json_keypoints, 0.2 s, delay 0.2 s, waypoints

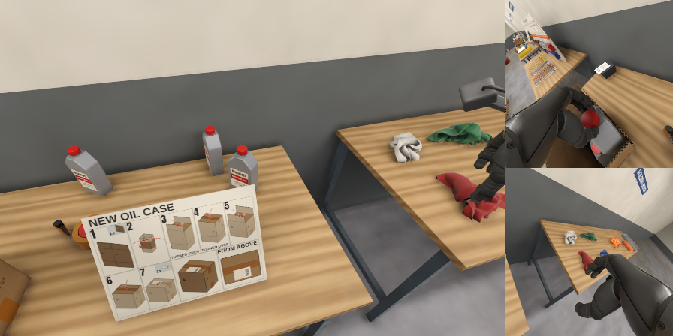R 328 -365 1221, 11 -9 -99, 75 -64 14, 58, tips 15 10 125, 24 83 125, 6 83 125, -10 40 66, -22 39 60. L 312 724 1142, 17 -2 -99, -14 -99 0, 27, tips 14 -26 124, 23 -67 125, 4 -68 125, -10 -43 56, -22 -42 51. Base. Head 0 43. Camera 73 3 1486, 73 0 -69, 0 -100 0
{"right": {"points": [314.2, -354.2, 1339.3, 298.5, -339.7, 1215.0, 357.3, -389.8, 1226.2], "thumb": [15.0, 10.1, 124.6], "index": [23.7, 83.2, 125.4], "middle": [6.3, 83.0, 125.3], "ring": [-10.0, 40.0, 65.9], "little": [-21.6, 39.0, 60.0]}, "left": {"points": [291.1, 726.0, 1260.5, 308.3, 700.2, 1142.2, 315.0, 746.8, 1142.3], "thumb": [14.4, -25.7, 124.0], "index": [23.5, -67.2, 125.4], "middle": [4.4, -68.4, 125.3], "ring": [-10.1, -43.0, 55.7], "little": [-22.3, -42.1, 51.0]}, "base": [0.0, 0.0, 0.000], "head": [-0.001, 0.759]}

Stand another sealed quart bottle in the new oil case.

{"right": {"points": [314.3, -354.2, 1339.5, 298.3, -339.7, 1215.2, 357.3, -389.1, 1226.2], "thumb": [15.0, 9.9, 124.5], "index": [23.6, 83.5, 125.4], "middle": [6.6, 83.8, 125.3], "ring": [-10.2, 40.1, 66.6], "little": [-21.1, 39.0, 59.6]}, "left": {"points": [295.1, 725.6, 1171.1, 310.2, 707.0, 1052.3, 313.0, 740.0, 1052.2], "thumb": [19.5, -68.8, 103.0], "index": [20.2, -42.9, 116.2], "middle": [4.7, -45.2, 114.9], "ring": [-10.4, -42.4, 56.0], "little": [-21.8, -41.7, 51.0]}, "base": [-0.1, -0.1, 0.001], "head": [-0.004, 0.759]}
